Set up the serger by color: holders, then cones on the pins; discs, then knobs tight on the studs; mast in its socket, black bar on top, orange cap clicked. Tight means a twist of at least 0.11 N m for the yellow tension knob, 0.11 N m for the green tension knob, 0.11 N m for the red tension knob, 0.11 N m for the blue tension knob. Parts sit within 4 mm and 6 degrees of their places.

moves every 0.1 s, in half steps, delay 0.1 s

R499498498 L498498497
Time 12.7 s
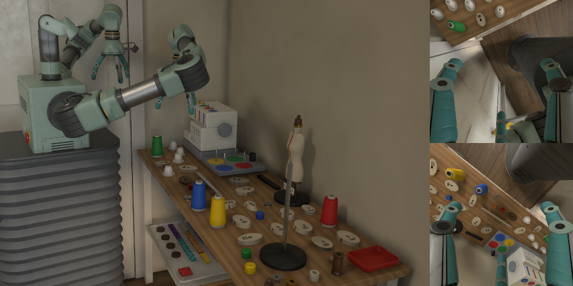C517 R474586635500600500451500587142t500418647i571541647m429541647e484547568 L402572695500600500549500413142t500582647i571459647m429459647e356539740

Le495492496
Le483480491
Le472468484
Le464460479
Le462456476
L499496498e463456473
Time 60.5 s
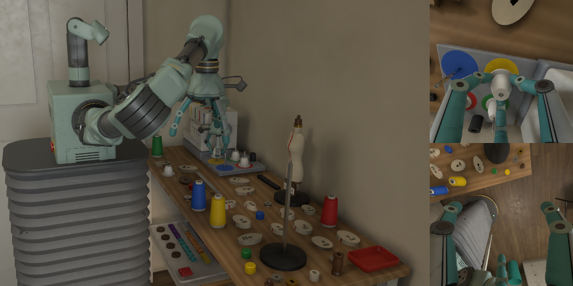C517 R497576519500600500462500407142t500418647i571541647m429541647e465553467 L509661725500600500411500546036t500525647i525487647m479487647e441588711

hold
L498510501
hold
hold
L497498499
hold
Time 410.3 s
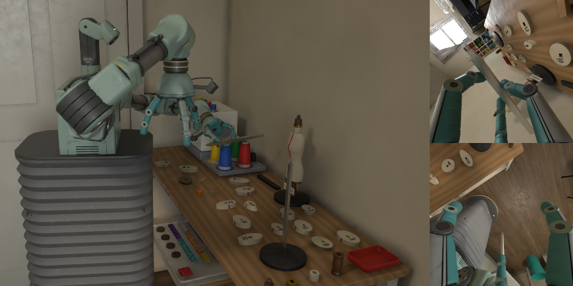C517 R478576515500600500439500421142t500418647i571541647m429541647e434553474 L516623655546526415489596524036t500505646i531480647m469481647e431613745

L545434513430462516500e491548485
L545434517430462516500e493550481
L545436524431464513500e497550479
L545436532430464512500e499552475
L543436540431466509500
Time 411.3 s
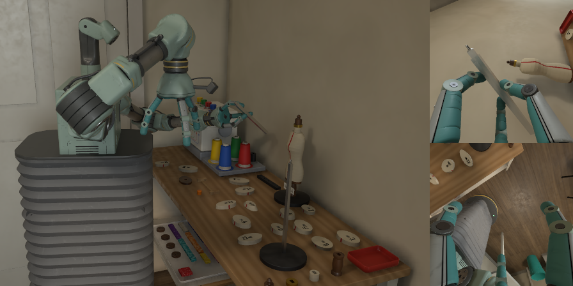C517 R478576515500600500439500421142t500418647i571541647m429541647e434553474 L534597669581469450484571431036t500505646i531480647m469481647e430632736

L532454581434462502500e514578431
L530458589437462503500e519574423
L526464594439460504500e524570420
L525470599442458504500e532558420
L524478602443456506500e536546425
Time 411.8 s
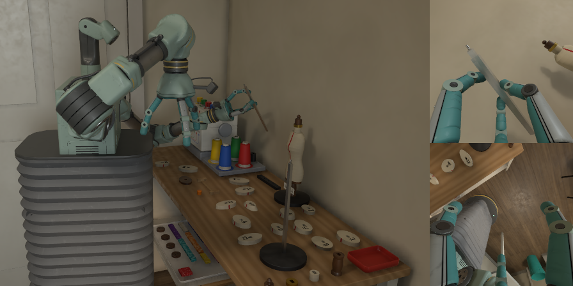C517 R478576515500600500439500421142t500418647i571541647m429541647e434553474 L541589686589457487504536407036t500505646i531480647m469481647e433646722

L524486607445456510500e546536421
L524496609448456515500e550528421
L524508609453456523500e556516429
L526524606459458532500e557500447
L526536601465462539500e557484466
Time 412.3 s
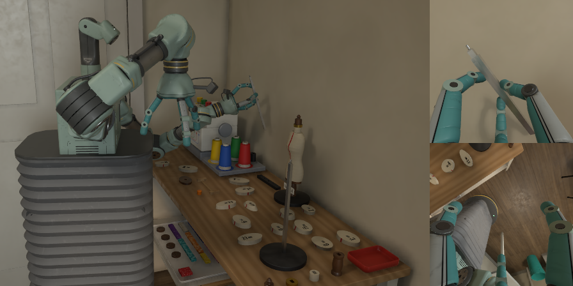C517 R479576515500600500439500421142t500418647i571541647m429541647e434553474 L546588708591468527530504405036t500505646i531480647m469481647e442650709

L524546591473470544500e549476485
L520556576480478545500e537476496
L513568553487486533500e512492500
L506578529493492520500e486512497
L500584512e468526493
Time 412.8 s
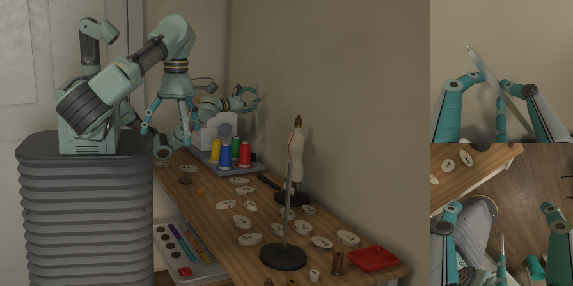C517 R479576515500600500439500421142t500418647i571541647m429541647e434553474 L551599724589498546546499411036t500505646i531480647m469481647e447648708

L498580504e464530491
L498556501
L498532501
hold
hold
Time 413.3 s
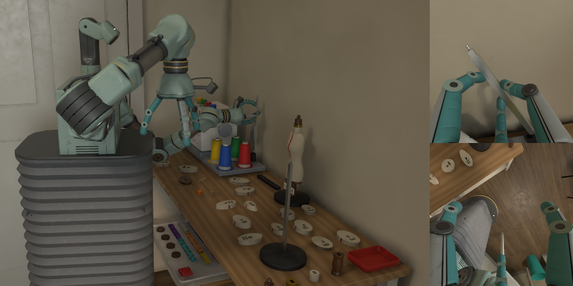C517 R478576515500600500439500421142t500418647i571541647m429541647e434553474 L551612724588500547547500412036t500505646i531480647m469481647e442652707

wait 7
L497498502
L496502505500502500500
L492506507502504499500
L492508510
L492510510502506499500
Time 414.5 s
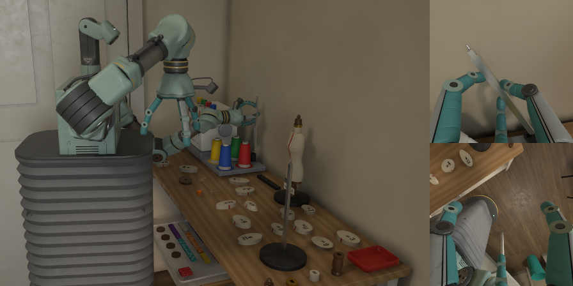C517 R479576515500600500439500421142t500418647i571541647m429541647e434553474 L551613725589500546546500411036t500505646i531480647m469481647e441652708

L493510511
L493510509502506499500
L493510509
L493510509502504499500
L493512509502504499500
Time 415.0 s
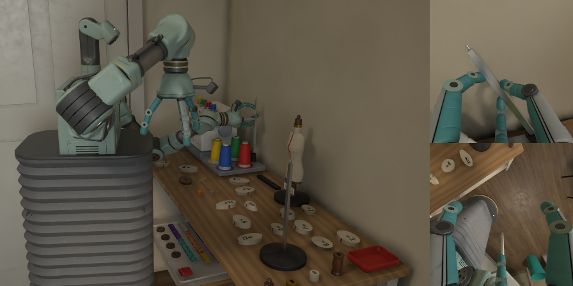C517 R478576515500600500439500421142t500418647i571541647m429541647e434553474 L550615726590499543543501410036t500505646i531480647m469481647e437653710

L495512508
L496512505
L497512502
L497512502
L496514500i500504499m501502500
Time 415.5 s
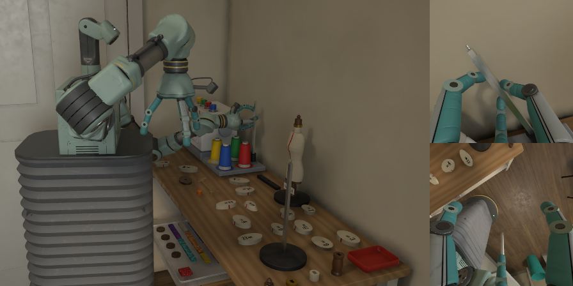C517 R478576515500600500439500421142t500418647i571541647m429541647e434553474 L550618727591498542542502409036t500505646i531480647m469481647e435653711

L498514501i501506498m501503499
L498514501i501509498m501505500
L498512501i499511498m502509499e497500502
L497512502i496513498m502512498
L497512502i495513498m504513497
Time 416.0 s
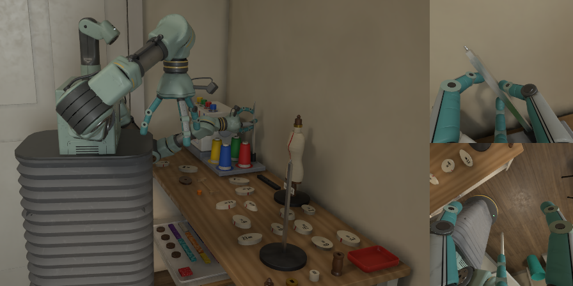C517 R478576515500600500439500421142t500418647i571541647m429541647e434553474 L549621727591498542542501409037t500503644i531478646m468479647e434654711

L498514501
L498514501
L497514499
L497512499
L497512499
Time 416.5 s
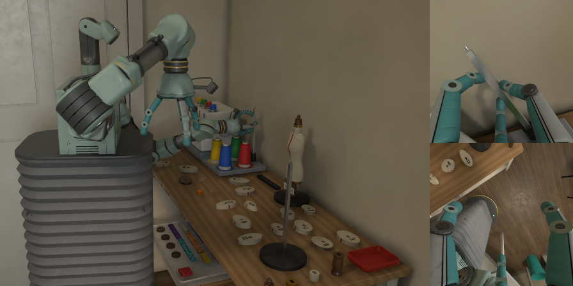C517 R478576515500600500439500421142t500418647i571541647m429541647e434553474 L549624727591498542542502409036t500503645i530478646m469480647e433655710

L498512501
L497512502i501505500m501503500
Li502508501m501505500
Li500510500m501508500
L499496503i497512499m501511499
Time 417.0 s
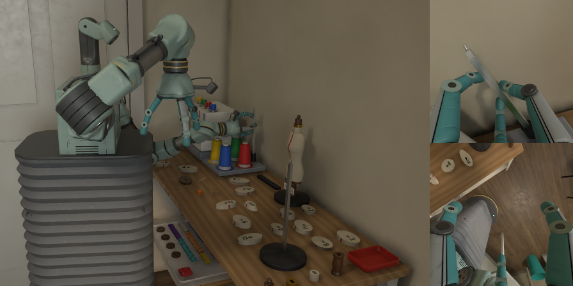C517 R478576515500600500439500421142t500418647i571541647m429541647e434553474 L549626727591497542542501409037t500503644i532477647m469479647e432656709

L499496503i495514498m502512498
Li494514497m503512497
hold
hold
hold
Lt500506499i511493501m489493501
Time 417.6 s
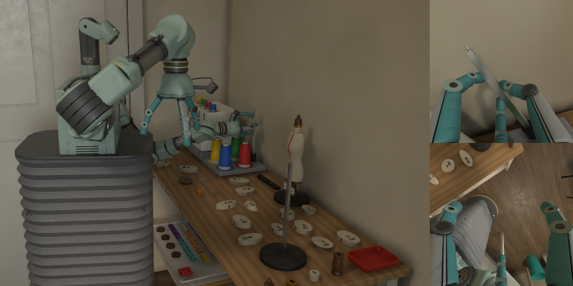C517 R478576515500600500439500421142t500418647i571541647m429541647e434553474 L550625727591498542542501409036t500504645i530479647m469480647e432656709

hold
Lt500506499i512493501m489493501
Lt500509501i511494500m489494500
Lt500512503i509497499m491496499
Lt500513504i506500499m494499499
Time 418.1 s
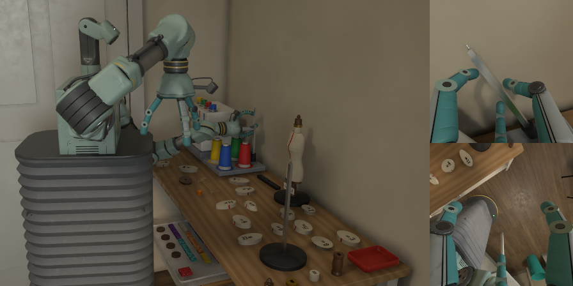C517 R478576515500600500439500421142t500418647i571541647m429541647e434553474 L550626727591498542542502409067t500516645i546470648m454471648e432656709

Lt500514503
Lt500513501
Lt500512501m500501500
Lt500513501
Lt500513500
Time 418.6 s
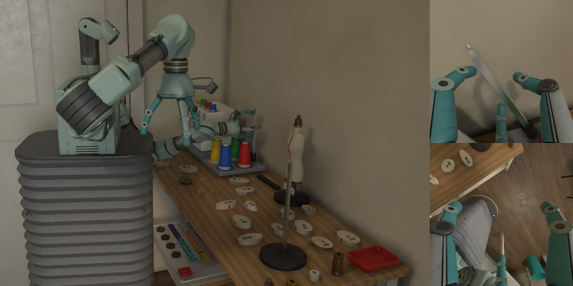C517 R478576515500600500439500421142t500418647i571541647m429541647e434553474 L550625727591498542542502409083t500536648i549471647m451472647e432656709

Lt500512500
Lt500512499
Lt500512499
hold
Lt500505499
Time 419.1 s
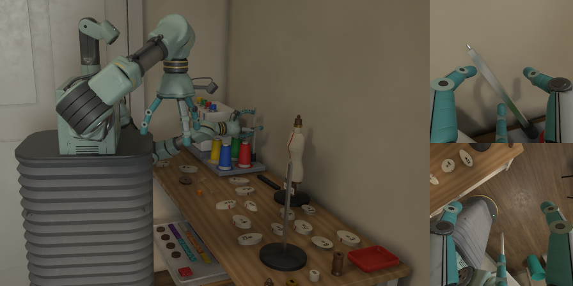C517 R478576515500600500439500421142t500418647i571541647m429541647e434553474 L550625727591498542542502409096t500555647i549471647m451472647e432656709

hold
L496496500t500496500i498502500m503502500
L481488495t500488500i491506500m510505500
L464476491m510505500
L451468488500502504500t500491500i491505500m510506500
L450466486501506509500t500488500i490506500m510506500
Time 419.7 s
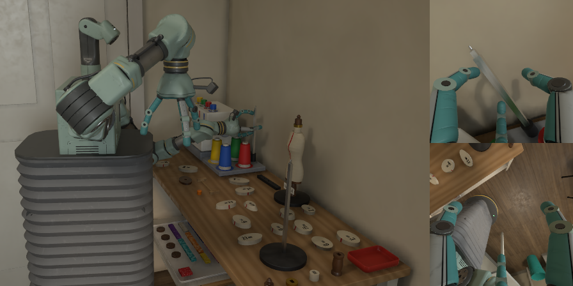C517 R479576515500600500439500421142t500418647i571541647m429541647e434553474 L547624726591498542542501409077t500546647i541476647m459476647e430656710

L459470490502512522500t500489500i489506500m510506500e484466559
L470476490503520536500t500496499i495503499m505503499e496442582
L478482490504526549500t500490497i486508496m514508496e508420595
L483488487503530556500t500496499i496502499m503502499e519410594
L479490485504530561500t500491498i491505497m509505497e527404584
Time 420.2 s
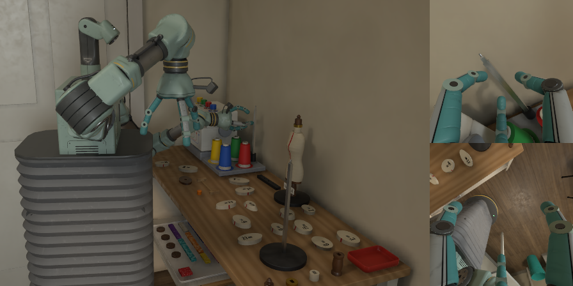C517 R478576515500600500439500421142t500418647i571541647m429541647e434553474 L540620723593515533531510406046t500532645i527484645m474485645e429647724

L477492481505530562500t500503502i504498502m496497502e534402573
L472490480505530562500e539402561
L469492479505530562500t500505501i505497502e542402550
L466492478505528562500
L463494478505528562500m499500500
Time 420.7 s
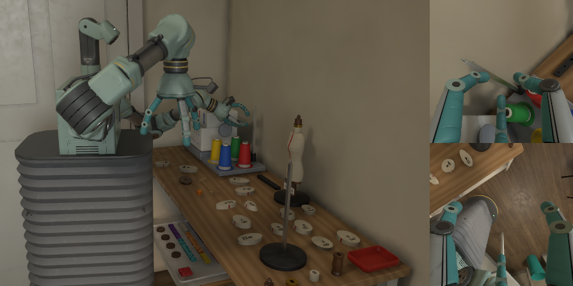C517 R478576515500600500439500421142t500418647i571541647m429541647e434553474 L536620719584551516506521402051t500533647i529483647m471483647e435628736

L460494475505530562500
L455494476506530564500
L455494476505530562500
L455494476505530562500
L456494477505530562500
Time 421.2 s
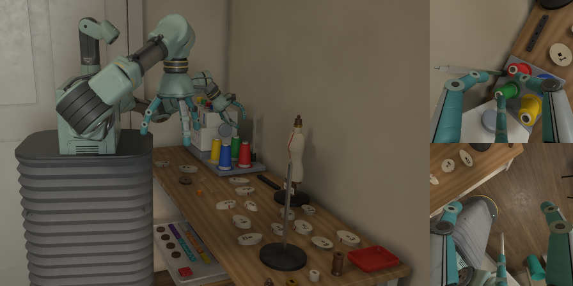C517 R478576515500600500439500421142t500418647i571541647m429541647e434553474 L528620715559581506479522405051t500534646i529483647m471483647e444610740

L457494479505530562500
L462494483504530561500
L467494485504528561500e547406486
L477496488503528559500e548408478
Re503498501 L484502493504524554500e547410474
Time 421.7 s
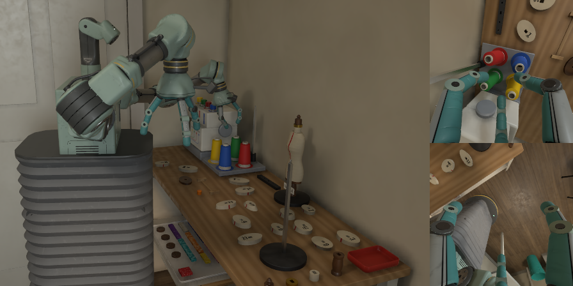C517 R478576515500600500439500421142t500418647i571541647m429541647e434553474 L520620711522598501454511412052t500534646i529483647m471483647e452592739

L492520498504518537500e534442479
L496540500503510521500e518484487
L496542500e506514494
hold
hold
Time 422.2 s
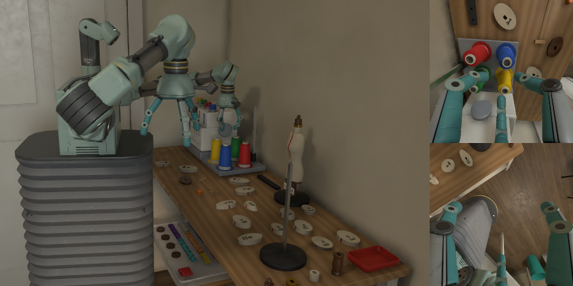C517 R479576515500600500439500421142t500418647i571541647m429541647e434553474 L518625710501600502444502417052t500534646i529483647m471483647e456587737

hold
hold
hold
hold
B500500499
B499502492
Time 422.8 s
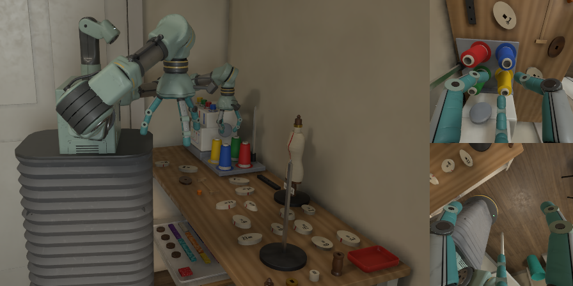C517 R478576515500600500439500421142t500418647i571541647m429541647e434553473 L518626710501600502444502417052t500534646i529483647m471483647e456587737

B498504479
B496508463
B495511449
B493514437
B492515428
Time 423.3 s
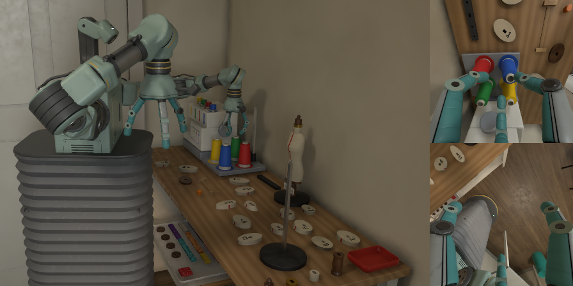C517 R463576509500600500429500429142t500418647i571541647m429541647e413553474 L528626697501600501434502425052t500534646i529483647m471483647e469587732

B492516422
B492517420
B492517421
B492516426
B494513435
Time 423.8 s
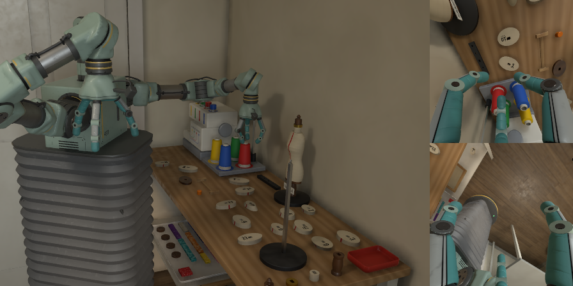C517 R429576503500600500413500451142t500418647i571541647m429541647e372553482 L542626667502600501416502446052t500534646i529483647m471483647e494587716

B495511447
B496508460
B497505476
hold
hold
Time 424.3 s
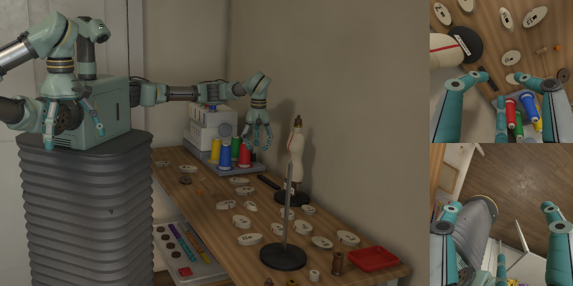C517 R414576503500600500408500462142t500418647i571541647m429541647e354553489 L545626652502600501410502456052t500534646i529483647m471483647e504587706

hold
hold
hold
L509518518
L522542533
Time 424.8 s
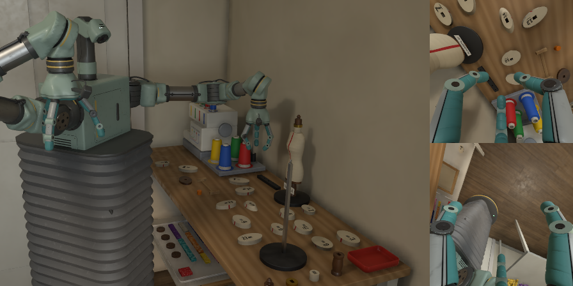C517 R414576503500600500408500461142t500418647i571541647m429541647e354553489 L545627652502600501410502456052t500534646i529483647m471483647e504588706

L539572553
L550590568
L555600576
L556604581e483578503
L557606583e485576495
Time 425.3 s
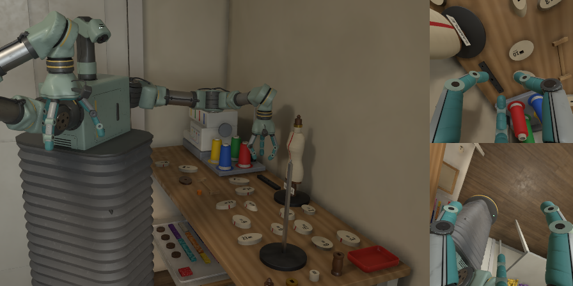C517 R414576503500600500408500461142t500418647i571541647m429541647e354553489 L555643664501600501410501456052t500534646i529483647m471483647e502599709

L555604579e488568488
L549594571
L539576558
L525548538501502497500
L512524521
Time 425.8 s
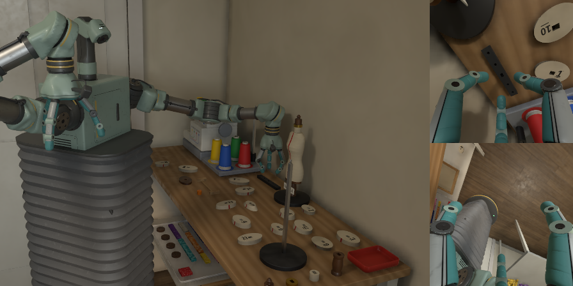C517 R414576503500600500408500461142t500418647i571541647m429541647e354553489 L564661677501600501410501456052t500534646i529483647m471483647e500609707

hold
hold
L498498501500500500500
hold
hold
hold
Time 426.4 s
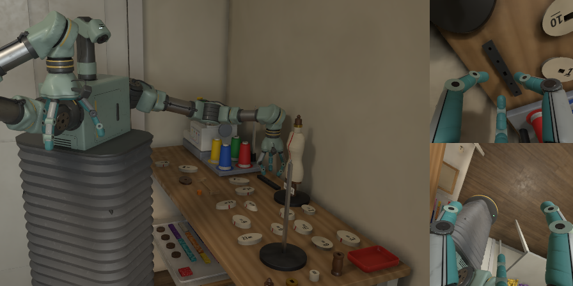C517 R414576503500600500408500461142t500418647i571541647m429541647e354553489 L565662678502600501410502457052t500534646i529483647m471483647e500610707

hold
hold
L497496499
L496496498
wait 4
L496520500
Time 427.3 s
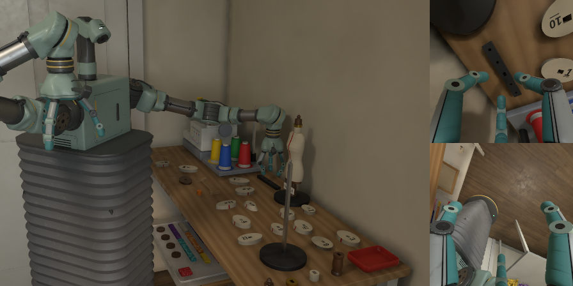C517 R414576503500600500408500461142t500418647i571541647m429541647e354553489 L564662677502600501410502457052t500534646i529483647m471483647e500610707

L496542500
L495556499
L497554499
L497536499
hold
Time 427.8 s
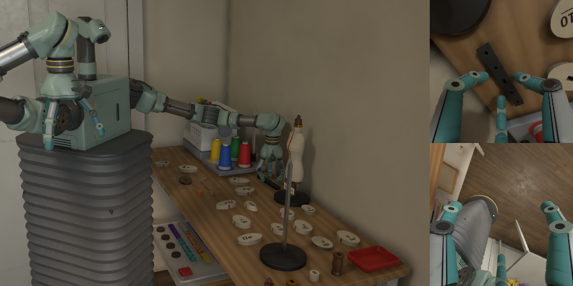C517 R414576503500600500408500461142t500418647i571541647m429541647e354553489 L564670677501600501410502457052t500534646i529483647m471483647e499614706

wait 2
L498498501
hold
Lt500491501i494504500m506503501
Lt500495503i494503501m505503501
Lt500494502i494503500m506503500
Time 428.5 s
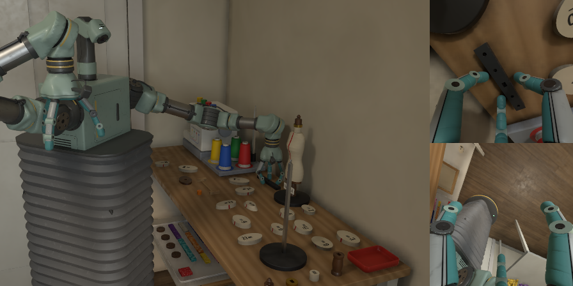C517 R414576503500600500408500461142t500418647i571541647m429541647e354553489 L564671677502600501410502457045t500529647i527485647m473484647e499614706

Lt500493501i493504499m507504499
Lt500493501i494504499m506504499
Lt500493501
Lt500493501i496502500m504503500
Lt500490498i495503499m506504499
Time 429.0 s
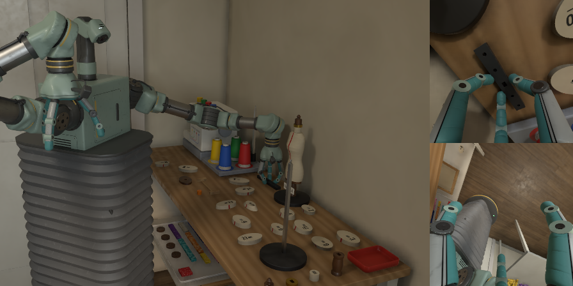C517 R414576503500600500408500461142t500418647i571541647m429541647e354553489 L564671677501600501410502457031t500523650i520488647m480488647e499614706

Lt500485495i494505498m507505498
Lt500481492i494507498m508506497
Lt500481491i494508497m508508496
Lt500481491i494511496m506510496
hold
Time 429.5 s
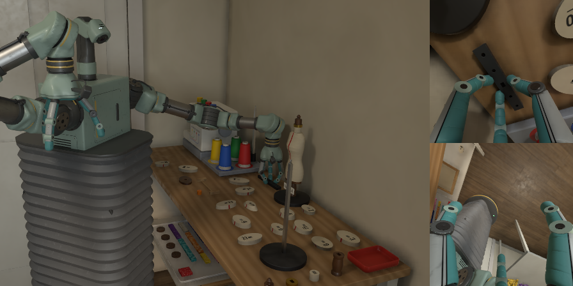C517 R414576503500600500408500462142t500418647i571541647m429541647e354553489 L564671677501600500410501457027t500519649i519486648m482486648e499614706

hold
L497470502
L498440504500502500500
L497400507
L491374512
L484362524501502497500
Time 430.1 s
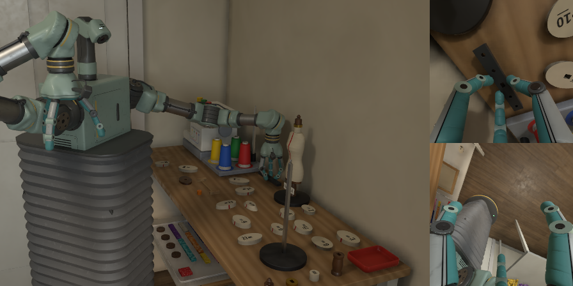C517 R414576503500600500408500461142t500418647i571541647m429541647e354553489 L564663678502600501410502457027t500519649i518487648m482486647e499609708

L477358535
L468366552501502497500
L460372566
L453382577500502500500
L450388584500502500500
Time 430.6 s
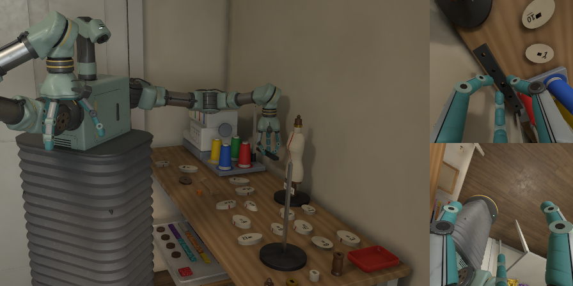C517 R414576503500600500408500461142t500418647i571541647m429541647e354553489 L559637686504600501409504458027t500519649i518487648m482486647e497595720

L448392587
L449392589502502499500
Re506498499 L452392592e456430559
Re502500499 L459392595502502499500e456424552
L468394598e456422543
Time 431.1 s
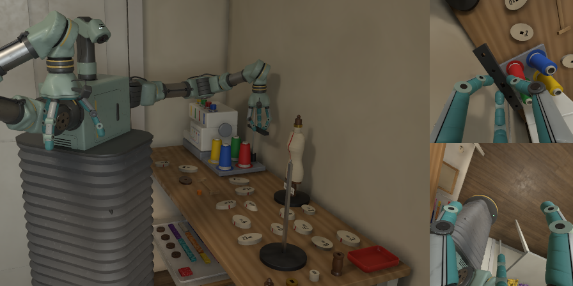C517 R414576503500600500408500462142t500418647i571541647m429541647e354553489 L550616703504600502409505460027t500519649i518487648m482486647e488581733

L478394599500502500500e462420530
L492396600499502498500e476422514
L506398599501504497500e487424498
L517410590e504430484
L522426575e510438473
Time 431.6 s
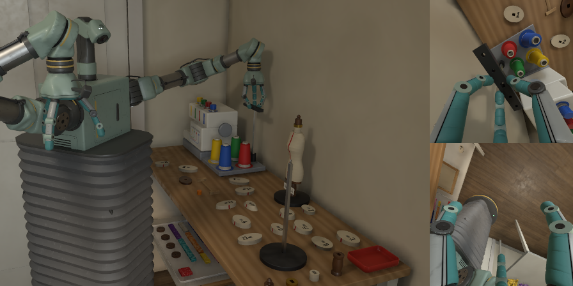C517 R414576503500600500408500462142t500418647i571541647m429541647e354553489 L547597722505600501408505461027t500519649i518487648m482486647e483567736

L518452550
hold
hold
hold
hold
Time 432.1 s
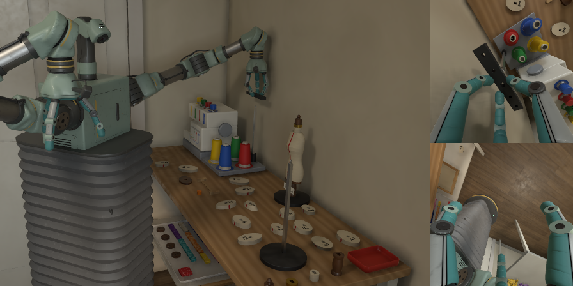C517 R414576503500600500408500461142t500418647i571541647m429541647e354553489 L550590730505600502408506462027t500519649i518487648m482486647e484561733

L497496499
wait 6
L497500499
L497504499
L498508501498500501500
L498512501499500503500e501496497
L498512501
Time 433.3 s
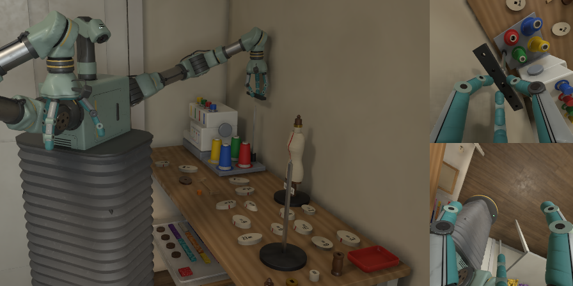C517 R414576503500600500408500461142t500418647i571541647m429541647e354553489 L551591730505600502408506462027t500519649i518487648m482486647e484562734

L498512501499498503500
L497510499
L497510499
L497510499498500501500
L498512501499500503500
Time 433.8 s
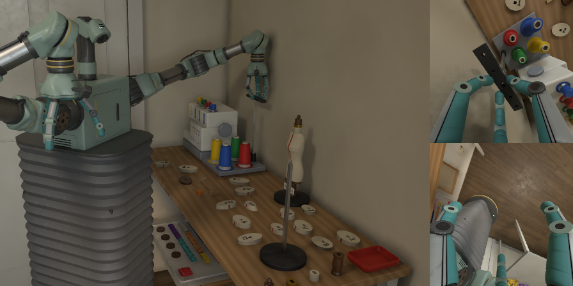C517 R414576503500600500408500461142t500418647i571541647m429541647e354553489 L551593730504600501408504461027t500519649i518487648m482486647e484562734

L498512501
L498512501499500503500
L499512498
L497510499498500501500
L497512499498498501500
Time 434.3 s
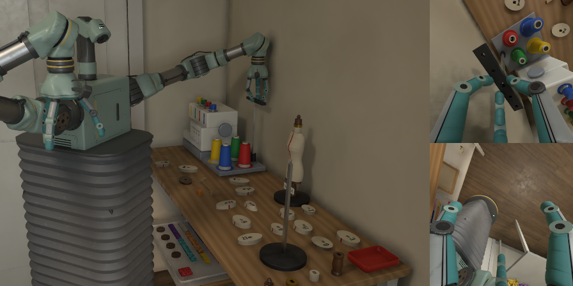C517 R414576503500600500408500461142t500418647i571541647m429541647e354553489 L551596730502600501408502461027t500519649i518487648m482486647e484563734

L498512501499498503500
L498512501499498503500
L498510501499500503500
L497510499
L497510499
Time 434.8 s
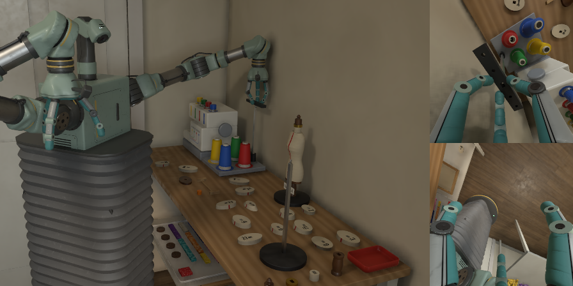C517 R414576503500600500408500461142t500418647i571541647m429541647e354553489 L551599730500600500408500460027t500519649i518487648m482486647e485564734

L497512499
L497512499
L497512499
L497512499
L497510499
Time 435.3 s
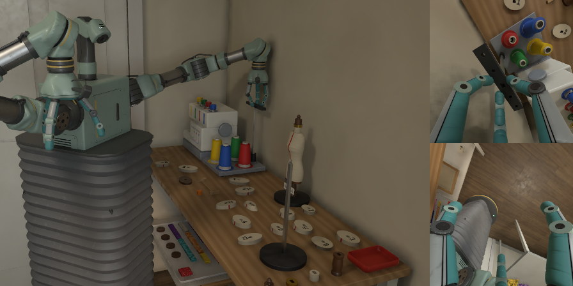C517 R414576503500600500408500461142t500418647i571541647m429541647e354553489 L551602730500600500408500460027t500519649i518487648m482486647e484566734

L497510499
L497510499
L497512499
hold
hold
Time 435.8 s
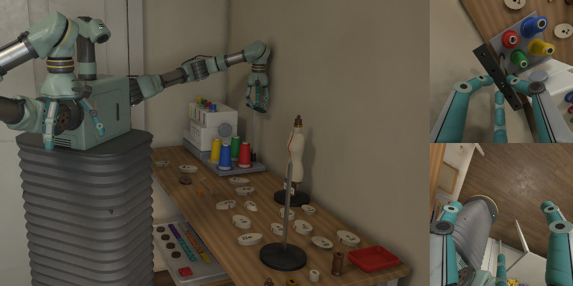C517 R414576503500600500408500461142t500418647i571541647m429541647e354553489 L551605730500600500408500461027t500519649i518487648m482486647e484567735

L497496499
hold
hold
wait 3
Lt500484493i493508497m500504500
Lt500493497i498505499m500502500
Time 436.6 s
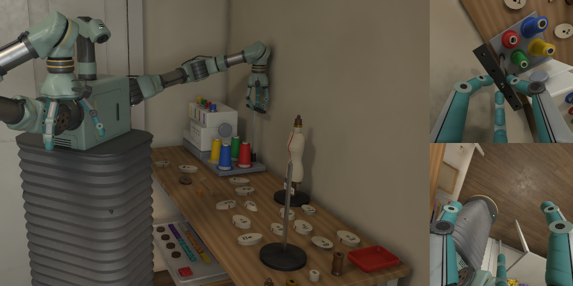C517 R414576503500600500408500461142t500418647i571541647m429541647e354553489 L551605729500600500408500461027t500519649i518487648m482486647e484567735

Lt500501500i501500500m500501500
Lt500502500i502500500m499500499
Lt500503500i503499500m498500500
Lt500503500i504499500m496499500
Lt500511498i508497499m491497499
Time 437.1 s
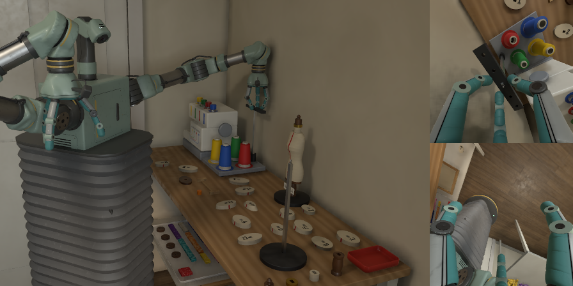C517 R414576503500600500408500461142t500418647i571541647m429541647e354553489 L551605729500600500408500461032t500522649i520485648m481484648e484567735

Lt500512498i509497499m490497499
Lt500507498i505499499m494499499
Li501501500m499502500
Lt500499499i499502500
L496476500500504500500
